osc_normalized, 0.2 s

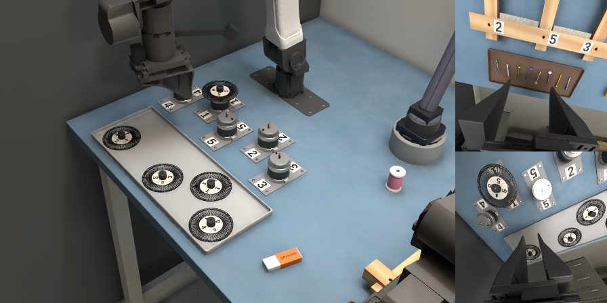R 326 -314 908, -1 -1 -100, 26 97 -1, 25. L 397 296 907, -2 -7 -100, 0 100 -7, 75. Camera 815 428 1532, -47 -59 -66, -78 62 1

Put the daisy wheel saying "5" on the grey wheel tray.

[-0.249, -0.067, -0.021, -0.002, -0.009, -0.219, 0.33, 0.000, 0.000, 0.000, 0.000, 0.000, 0.000, -1.00]
